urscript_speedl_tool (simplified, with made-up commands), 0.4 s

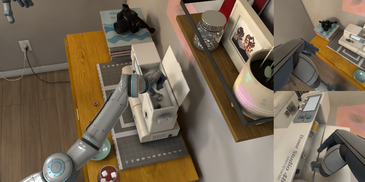R 153 904 652, 66 75 -6, 10 -1 100, 13, tips 15 25 122, 15 70 123, 6 37 87, -8 31 78, -18 33 70. L -309 563 681, 23 93 -29, -18 -26 -95, 93, tips 15 10 122, 21 -103 119, 4 -105 123, -13 -106 119, -28 -102 98. Camera 1222, 5 81 58, 100 -6 0

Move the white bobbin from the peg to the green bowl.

right: speedl(in_tool([0.050, -0.005, 0.051, 0.00, 0.16, 0.00]), a=5)
right: rq_move(219)
right: set_thumb([0.000, 0.000, 0.000])
right: set_index([0.000, 0.000, 0.000])
right: set_middle([0.000, 0.000, 0.000])
right: set_ring([0.000, 0.000, 0.000])
right: set_little([0.000, 0.000, 0.000])
left: speedl(in_tool([0.000, 0.000, 0.000, 0.00, 0.00, 0.00]), a=5)
left: rq_move(0)
left: set_thumb([0.000, 0.000, 0.000])
left: set_index([0.000, 0.000, 0.000])
left: set_middle([0.000, 0.000, 0.000])
left: set_ring([0.000, 0.000, 0.000])
left: set_little([0.000, 0.000, 0.000])
